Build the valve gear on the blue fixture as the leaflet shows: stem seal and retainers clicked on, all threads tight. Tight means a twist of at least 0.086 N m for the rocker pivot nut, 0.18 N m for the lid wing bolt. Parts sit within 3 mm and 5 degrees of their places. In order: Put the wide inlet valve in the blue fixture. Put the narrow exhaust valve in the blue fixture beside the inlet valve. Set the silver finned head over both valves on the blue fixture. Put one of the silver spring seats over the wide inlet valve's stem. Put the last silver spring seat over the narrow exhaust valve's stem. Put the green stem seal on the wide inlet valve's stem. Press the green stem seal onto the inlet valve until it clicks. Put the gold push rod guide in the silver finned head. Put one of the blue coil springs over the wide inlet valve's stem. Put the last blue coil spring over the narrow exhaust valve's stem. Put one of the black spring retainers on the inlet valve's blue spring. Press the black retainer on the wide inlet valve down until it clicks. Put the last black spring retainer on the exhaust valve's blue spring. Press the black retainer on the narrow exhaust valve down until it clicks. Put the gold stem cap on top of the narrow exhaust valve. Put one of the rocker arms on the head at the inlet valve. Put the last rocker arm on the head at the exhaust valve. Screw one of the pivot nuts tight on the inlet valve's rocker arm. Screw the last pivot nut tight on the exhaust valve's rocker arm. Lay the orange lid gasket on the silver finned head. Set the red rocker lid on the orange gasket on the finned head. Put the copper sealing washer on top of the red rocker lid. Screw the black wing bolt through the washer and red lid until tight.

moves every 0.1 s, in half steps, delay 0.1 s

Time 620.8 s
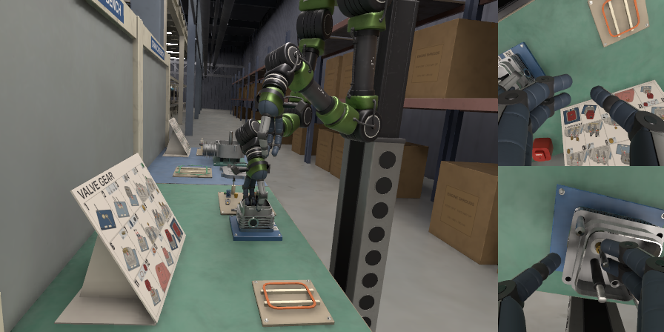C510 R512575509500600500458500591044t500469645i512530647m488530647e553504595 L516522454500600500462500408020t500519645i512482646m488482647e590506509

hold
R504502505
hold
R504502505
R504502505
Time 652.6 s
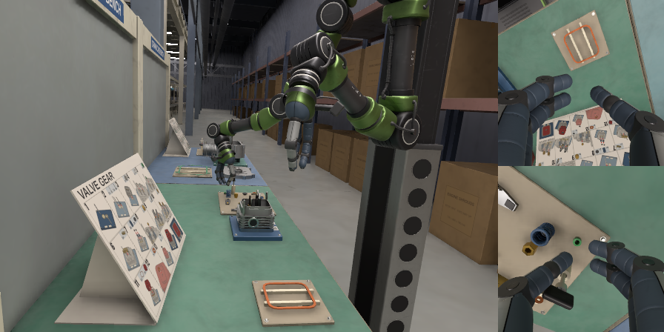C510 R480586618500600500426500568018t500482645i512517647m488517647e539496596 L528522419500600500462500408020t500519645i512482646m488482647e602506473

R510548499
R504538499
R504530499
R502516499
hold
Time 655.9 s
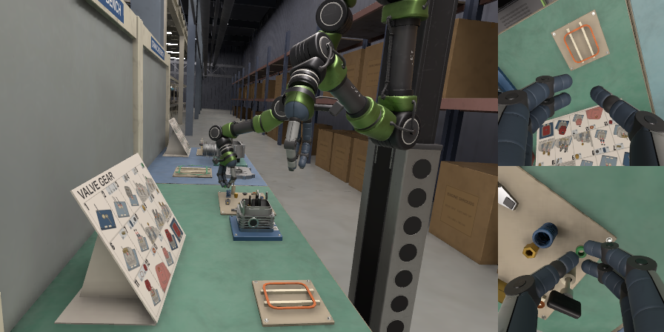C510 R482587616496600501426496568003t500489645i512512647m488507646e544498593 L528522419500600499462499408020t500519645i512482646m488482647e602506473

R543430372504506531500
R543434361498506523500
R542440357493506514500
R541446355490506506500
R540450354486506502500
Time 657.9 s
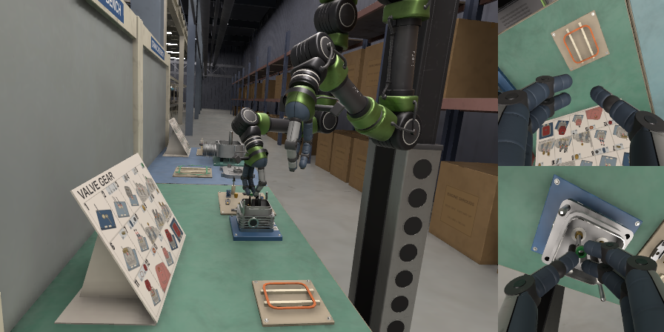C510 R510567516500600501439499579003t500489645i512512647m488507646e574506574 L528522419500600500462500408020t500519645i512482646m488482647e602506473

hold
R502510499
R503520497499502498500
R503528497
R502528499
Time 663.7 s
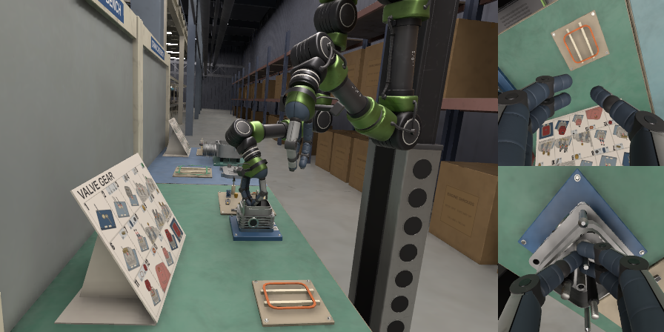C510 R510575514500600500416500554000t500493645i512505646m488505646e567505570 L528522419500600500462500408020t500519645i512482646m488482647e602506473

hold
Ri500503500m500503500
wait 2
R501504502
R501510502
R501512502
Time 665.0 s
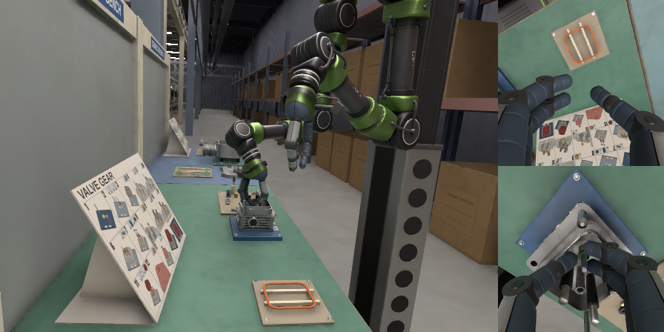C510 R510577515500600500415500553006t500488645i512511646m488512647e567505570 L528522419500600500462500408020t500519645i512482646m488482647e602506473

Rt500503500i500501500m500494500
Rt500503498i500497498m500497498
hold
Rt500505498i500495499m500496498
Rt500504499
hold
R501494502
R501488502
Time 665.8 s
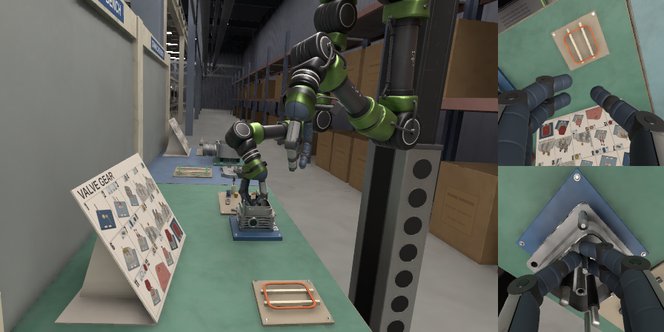C510 R510577514500600500416500553000t500491645i512506647m488509647e567505570 L528522419500600500462500408020t500519645i512482646m488482647e602506473

R501488502
hold
Rt500502499
hold
R501498502
hold
R501492502t500501500i500500499
R501482502t500497500i500504500m500503500
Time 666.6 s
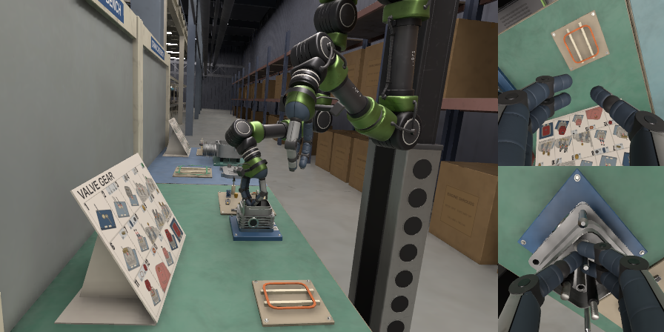C510 R510575514500600500416500554000t500493645i512505646m488506646e567505570 L528522419500600500462500408020t500519645i512482646m488482647e602506473

R501464502t500493501i500508501m500507501
R501442502t500492501i500509501m500508501
R501428502
R503424500
R504438502
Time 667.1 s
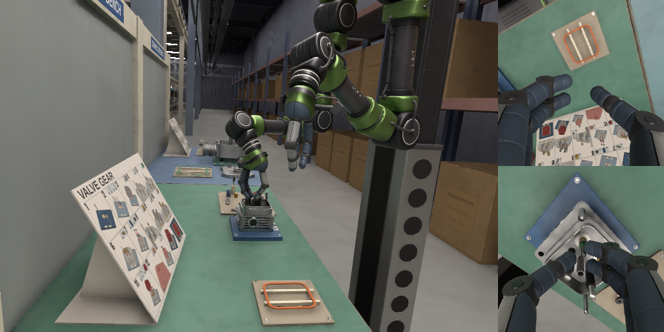C510 R510567514500600500416500553010t500486646i512513647m488513647e568505570 L528522419500600500462500408020t500519645i512482646m488482647e602506473

R503462500
hold
hold
R501498502
hold
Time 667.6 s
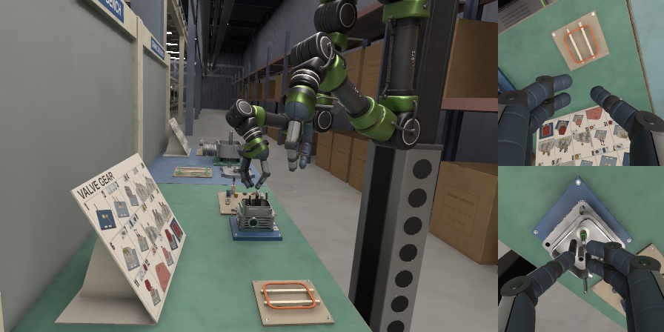C510 R510559514500600500415500553012t500485646i512514647m488514647e568506570 L528522419500600500462500408020t500519645i512482646m488482647e602506473

B499501500
B491502500
B477504500
B462507500
B450510500
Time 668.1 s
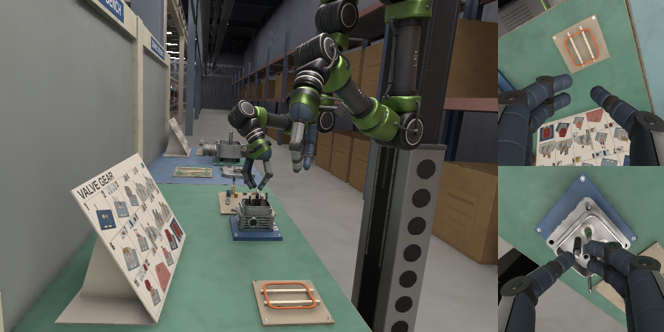C510 R514560514501600500416501554012t500485646i512514647m488514647e572506570 L532523418501600500462500408020t500519645i512482646m488482647e606506473

B442511500
B441511500
B447510500
B459508500
B474505500
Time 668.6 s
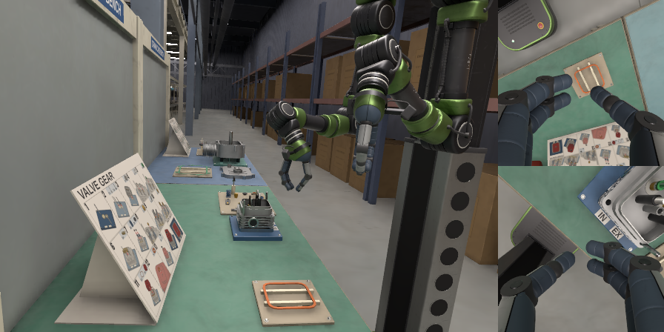C510 R546559512499600500415500553012t500485646i512514647m488514647e600506569 L564522417499600500462499408020t500519645i512482646m488482647e634505471

hold
hold
hold
hold
hold
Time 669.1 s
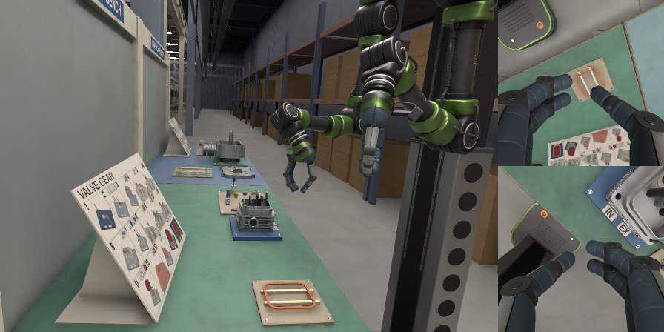C510 R547560512501600500416501554012t500485646i512514647m488514647e606505568 L565522416500600500462500408020t500519645i512482646m488482647e640506471

hold
hold
hold
hold
hold
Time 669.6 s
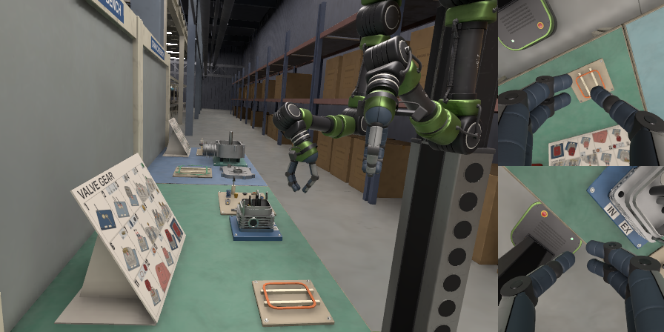C510 R549559512500600500415500553012t500485646i512514647m488514647e606506568 L567522416500600500462500408020t500519645i512482646m488482647e641506471

hold
hold
hold
R497496527495496510500t500495500i500505500m500505500
R486494554489492521500t500493500i500507500m500507500
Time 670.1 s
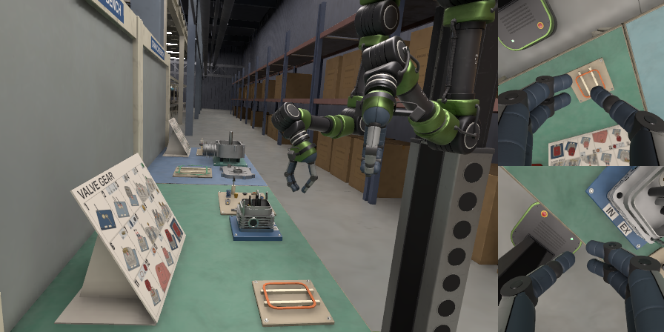C510 R548559512500600500415500553012t500485646i512514647m488514647e606506568 L567522416500600500462500408020t500519645i512482646m488482647e641506471

R474500595484486533500
R469506623485482540500
R463516644493478541500
R462520650505478536500
R457526652515478529500
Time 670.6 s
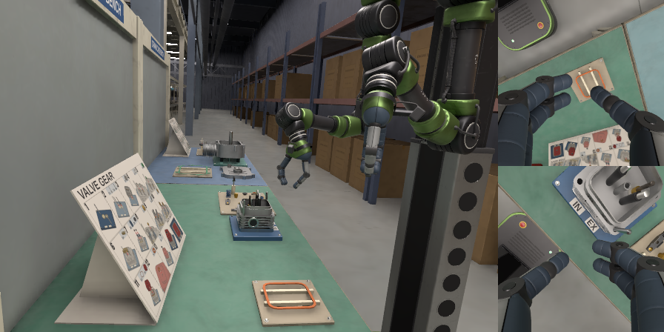C510 R541560533478597489412485544026t500478646i512521647m488520647e618506575 L567522416500600500462500408020t500519645i512482646m488482647e640506471

R456528653521478524500
R454530651524478519500
R456532653527478513500
R454532651528480508500
R456534653528480502500
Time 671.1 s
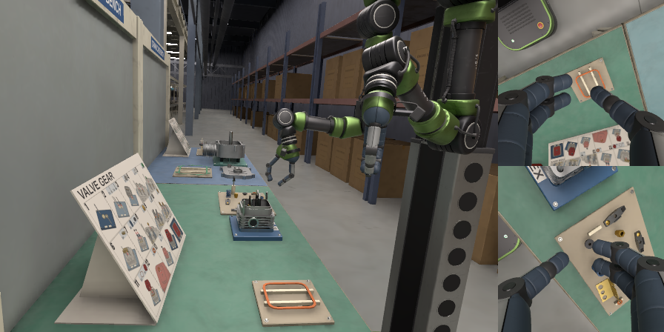C510 R532566564465594497410467527026t500478646i512521647m488521647e622506575 L566522416500600500462500408020t500519645i512482646m488482647e640506471

R453536653526480493500
R453538653522478486500
R453538647516478478500
R455540637510480472500
R463538612505484469500
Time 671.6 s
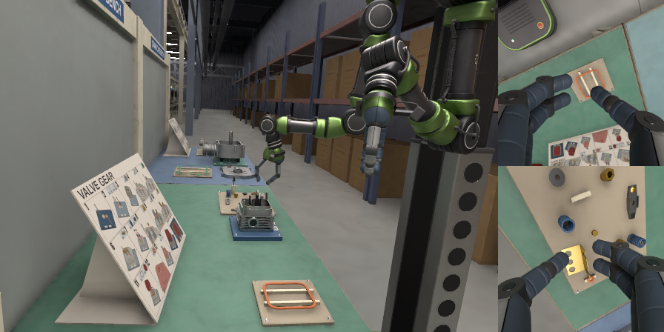C510 R522574594471596505405471508026t500478646i512521647m488521647e608506576 L567522416500600500462500408020t500519645i512482646m488482647e640506471

R472532583501488470500
R484520549499492477500
hold
hold
R503498500
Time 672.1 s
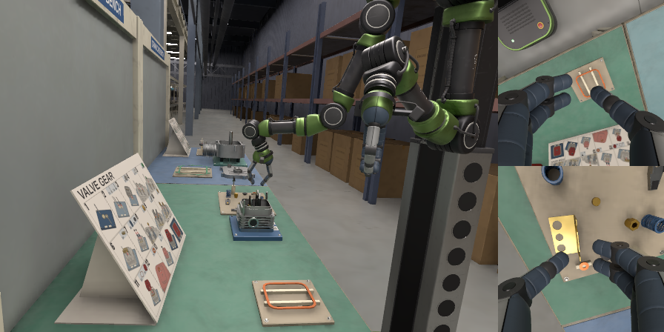C510 R517580608487599504401487501026t500478646i512521647m488521647e588502583 L566522417500600500462500408020t500519645i512482646m488482647e641506471

hold
hold
R497518500495502488500
R493536501490502477500
R493550501492502475500
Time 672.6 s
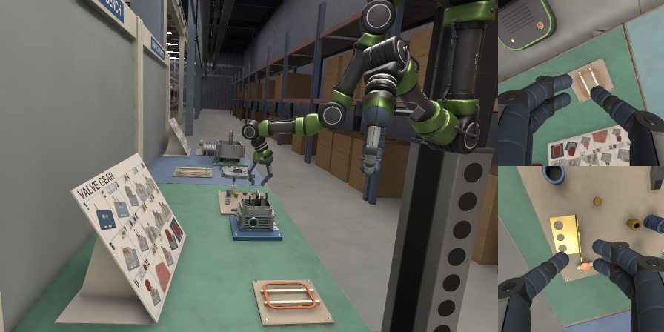C510 R517581608490599503401490501026t500478646i512521647m488521647e587501583 L567522416500600500462500408020t500519645i512482646m488482647e641506471

R497550500494500481500
R502542499
R504530499
R504516499
hold
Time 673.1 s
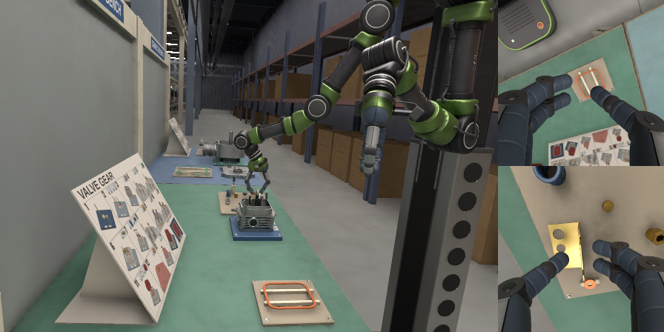C510 R517591608500600500400500502026t500478646i512521647m488521647e573495587 L566522417500600500462500408020t500519645i512482646m488482647e641506471

hold
hold
hold
hold
Rt500505500i500496500m500495500
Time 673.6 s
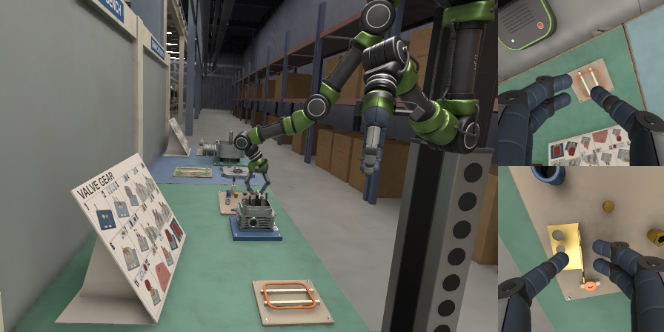C510 R517591608500600500400500502026t500478646i512521647m488521647e572494587 L566522417500600500462500408020t500519645i512482646m488482647e641506471

Rt500506500i500495500m500494500
Rt500506500i500495500m500494500
Rt500506500i500495500m500494500
Rt500506500i500495500m500494500
Rt500506500i500495500m500494500
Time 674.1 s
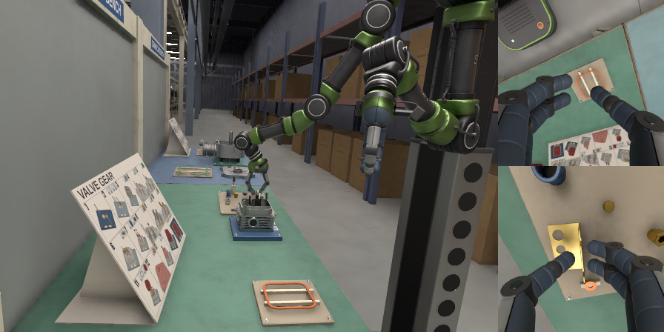C510 R517591608500600500400500502011t500486646i512515647m488513647e572494587 L567522417500600500462500408020t500519645i512482646m488482647e641506471

Rt500506500i500495500m500494500
Rt500506500i500495500m500494500
Ri500494500
Rt500501499i500494500m500499499
Rt500506497i500497498m500495497
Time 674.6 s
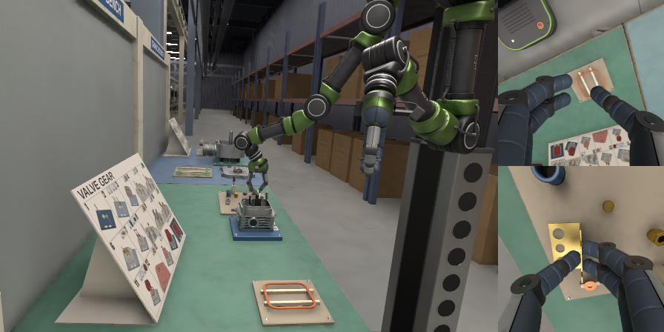C510 R517591608500600500400500502000t500492647i512509647m488507648e572494587 L567522417500600500462500408020t500519645i512482646m488482647e641506471

R503492500t500512494i500493496m500490495
R502480499t500517491i500490494m500486494
R502464499t500517491i500489494m500486494
R502454499
R503462500
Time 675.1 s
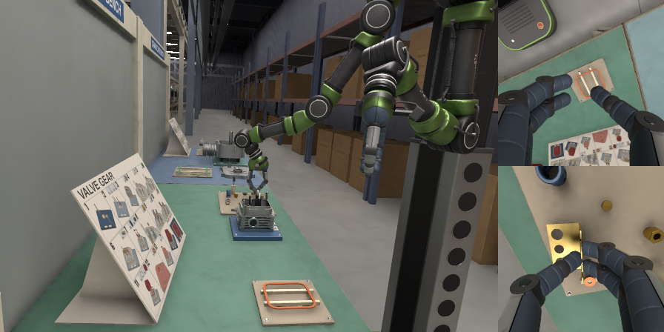C510 R517588608500600500400500502000t500494645i512508646m488507647e574495587 L566522417500600500462500408020t500519645i512482646m488482647e641506471

hold
hold
hold
R500498500
hold
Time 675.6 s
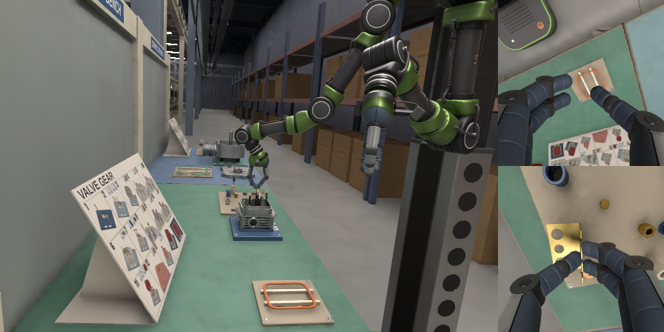C510 R517584608500600500400500502000t500494645i512508646m488507647e576497586 L567522417500600500462500408020t500519645i512482646m488482647e641506471

hold
R503484482503482513500
R507470462510460523500
R510456433510430523500
R512448413510406515500
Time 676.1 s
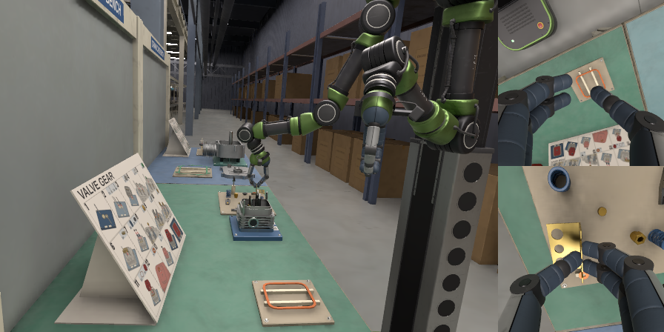C510 R516582605493600502401493489000t500494645i512508646m488507647e582499583 L566522417500600499462499408020t500519645i512482646m488482647e641506471

R509448401508390501500
R507450396506384492500
R506454397505384485500
R504456395503384482500
R507458396503384482500
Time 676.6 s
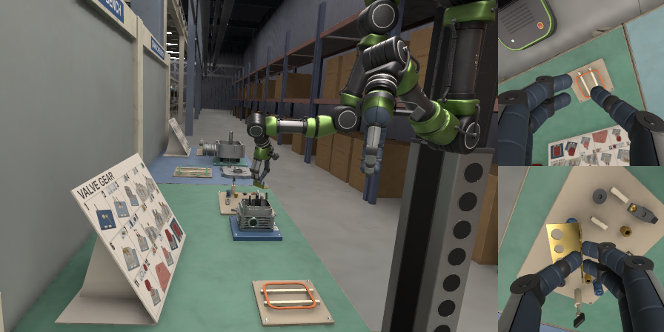C510 R518572584493600500437495423000t500494645i512508646m488507647e596504574 L567522416500600500462500408020t500519645i512482646m488482647e640506471

R507458396500382484500
R510460396501382489500
R510462396499382493500
R509462394497382497500
R509464394496380498500
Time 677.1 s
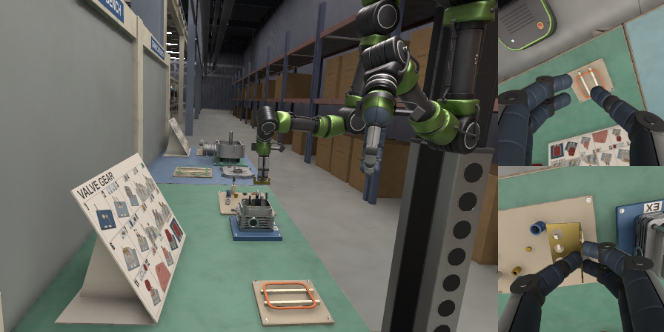C510 R519564563503600500515499401000t500494645i512508646m488507647e603505571 L567522416500600500462500408020t500519645i512482646m488482647e641506471

R509466394494380500500
R509470394494380500500t500515493i500488495m500486493
R507472396494382500500
R507474396494382500500
R507480396492384499500
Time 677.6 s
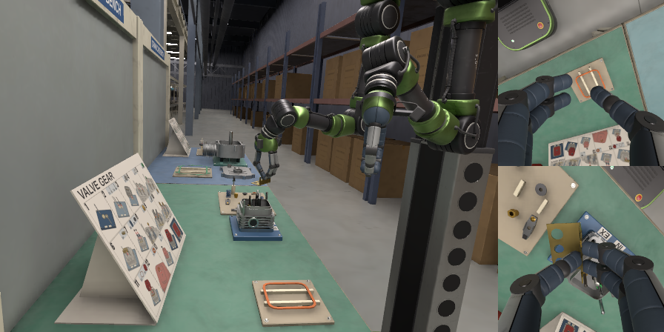C510 R521557541504600500584496446000t500494645i512508646m488506647e610506571 L567522416500600500462500408020t500519645i512482646m488482647e640506471

R508486400492388499500
R506502415492404499500
R504512435494426500500
R504516462494456500500
hold
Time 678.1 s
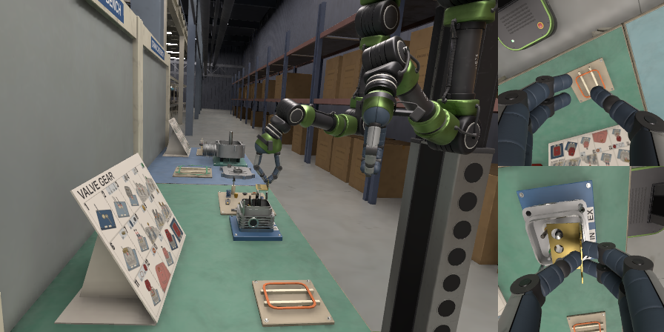C510 R522556523505600500599495513000t500494645i512508646m488506647e610506571 L567522416500600500462500408020t500519645i512482646m488482647e640506471

hold
hold
R501498502
hold
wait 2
R500500503
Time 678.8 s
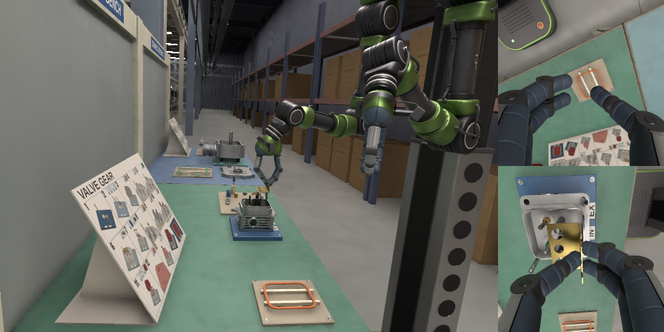C510 R522557521505600499598495518000t500494645i512508646m488506647e610506571 L567522416500600500462500408020t500519645i512482646m488482647e641506471

hold
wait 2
R501508502501500502500
R501518502503498503500
R501528502
R504532502
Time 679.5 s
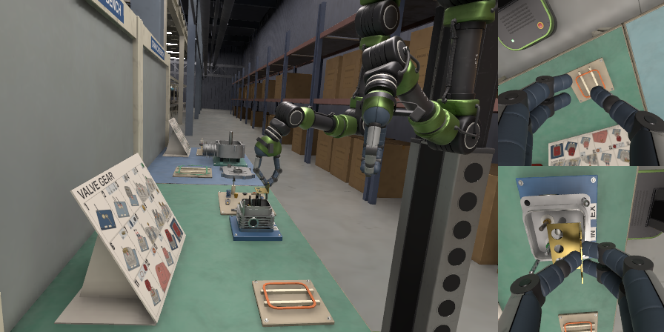C510 R522559521505600499598495518000t500494645i512508646m488506647e610506571 L567522416500600500462500408020t500519645i512482646m488482647e640506471

R504532502
R504534502
R501542502
R501550502
R501546502
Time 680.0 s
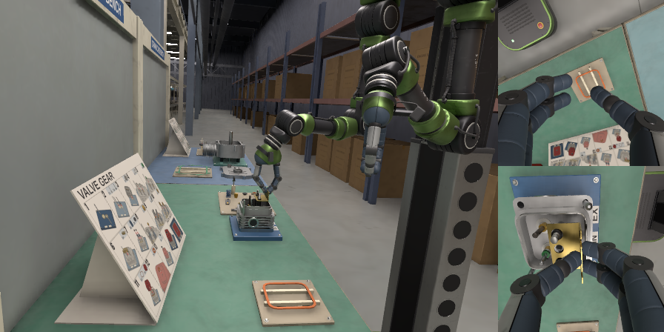C510 R522566522504600500598496519000t500494645i512508646m488506647e610506571 L567522416500600500462500408020t500519645i512482646m488482647e640506471

R501536502
R501520502
hold
R503502500
hold
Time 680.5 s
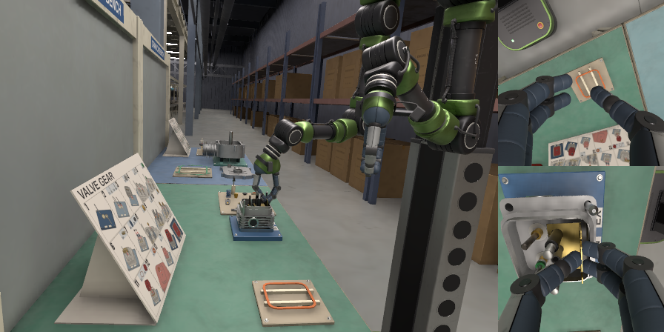C510 R522573522504600500598496519000t500494645i512508646m488506647e610506570 L566522416500600500462500408020t500519645i512482646m488482647e640506471

hold
hold
Rt500508497i500494498m500493497
Rt500501500i500499500m500499500
Rt500499500i500501500m500502500
Rt500497500i500503500m500503500
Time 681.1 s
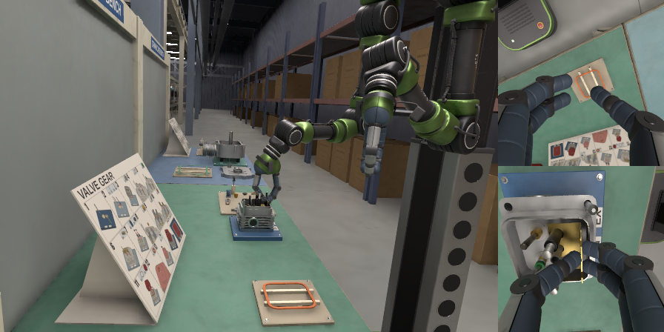C510 R522573521504600500598496519000t500492646i512509647m488507647e610506571 L567522416500600500462500408020t500519645i512482646m488482647e641506471

Rt500497499i500504499m500503499
Rt500494499i500506499m500506499
Ri500503500m500505500
R501500502t500495500
R501494502t500495501
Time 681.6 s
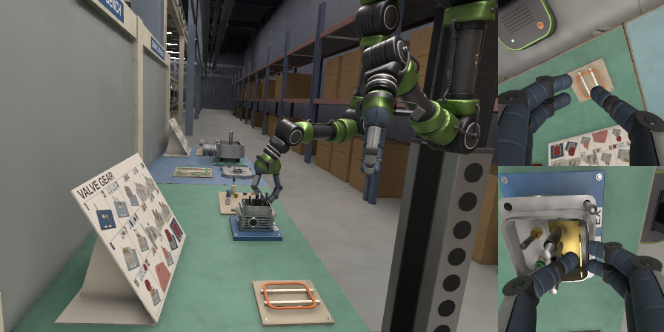C510 R522573521504600500598496519008t500488644i512514646m488513646e610506571 L567522416500600500462500408020t500519645i512482646m488482647e640506471

R498484501t500495502
R498468501t500494502
R501454502
R501454502t500498501
R504468502t500501500
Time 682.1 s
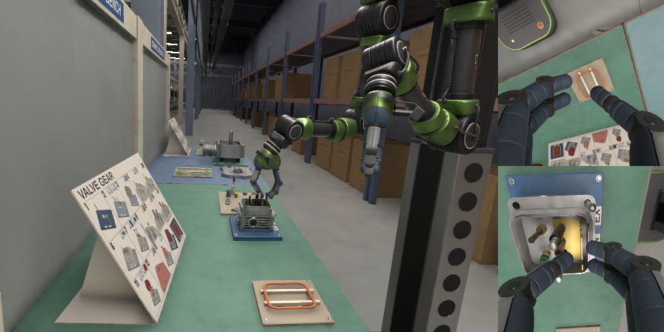C510 R522568521504600500598496519014t500482646i512514646m488514647e610506571 L566522416500600500462500408020t500519645i512482646m488482647e640506471

Rt500502499
Rt500502499
hold
Rt500501500
R500496503500502500500t500496500i500505500m500505500
R496476514500506500500t500489500i500511500m500511500
R489458530500514500500t500490500
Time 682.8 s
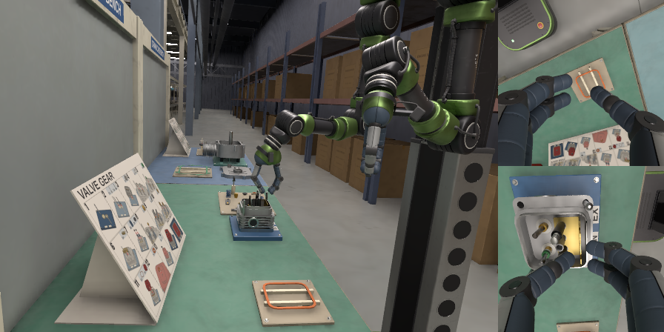C510 R522565522504600500598496519014t500484645i512515646m488515647e610506571 L566522416500600500462500408020t500519645i512482646m488482647e640506471

R476452564501532502500
R461462598503548500500
R450480626504560502500
R444498639504566502500
R442512644503570503500
